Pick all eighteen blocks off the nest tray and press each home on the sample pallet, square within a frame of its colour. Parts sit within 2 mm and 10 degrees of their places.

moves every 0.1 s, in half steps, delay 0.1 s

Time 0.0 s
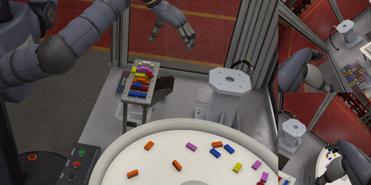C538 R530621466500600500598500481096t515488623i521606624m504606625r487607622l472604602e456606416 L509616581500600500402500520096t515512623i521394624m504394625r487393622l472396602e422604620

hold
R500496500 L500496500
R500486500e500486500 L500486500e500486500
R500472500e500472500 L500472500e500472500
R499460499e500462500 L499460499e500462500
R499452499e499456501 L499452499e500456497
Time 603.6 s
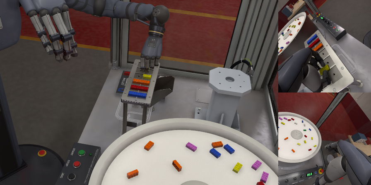C538 R461584395500600500567500426096t515488623i521606624m504606625r487607622l472604602e371569399 L517685521498600503528498596004t518467606i518440607m507456571r490460563l479461558e464649585

Lm500500497r500500497
Lm500500497r500500497l500500498
Lt501492496i502509495m500500497r500500497l500500498
hold
L500496500m500500497r500499498l500499498
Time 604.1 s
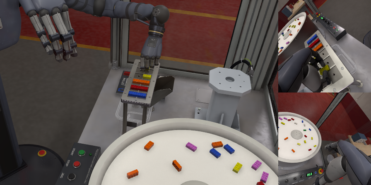C538 R461584395500600500567500426096t515488623i521606624m504606625r487607622l472604602e371569399 L517685521498600503528498596003t518467606i518440608m507456566r491460559l479460554e464649585

L499490501
L500478500
L500468500m500499499r499499499l500499499
L500462500
L499464499
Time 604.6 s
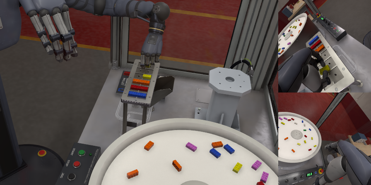C538 R461584395500600500567500426096t515488623i521606624m504606625r487607622l472604602e371569399 L517681522498600503528498596004t518467606i519441608m507456563r490459557l479459552e465647586

L500476500r500498499
L500490500
hold
hold
L500500503500492500500
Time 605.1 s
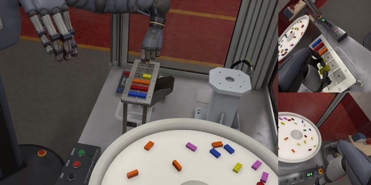C538 R461584395500600500567500426096t515488623i521606624m504606625r487607622l472604602e371569399 L517676521498600503528498596004t518467606i519441608m507455563r490457556l478458551e466646586

L500498508500482500500
L500496521499472499500
L500496535499466499500
L501498547500464500500
L503498554500464500500
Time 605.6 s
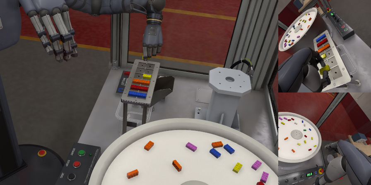C538 R461584395500600500567500426096t515488623i521606624m504606625r487607622l472604602e371569399 L517675527498600502506499600004t518467606i519441608m507455563r490457556l478458551e460649589

L502502558500462500500
L502508561500462500500
L502514558500462500500
L502518558500464500500
L500526554500464500500
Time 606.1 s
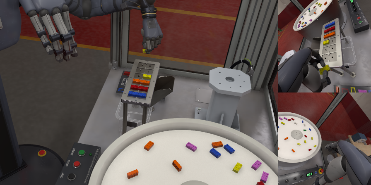C538 R461584395500600500567500426096t515488623i521606624m504606625r487607622l472604602e371569399 L518677542498600500471499596004t518467606i519441608m507455563r490457556l478458551e448656592

L501532550500462500500
L501538544500462500500
L499546540500464500500
L498554536499464501500
L497558530499462501500
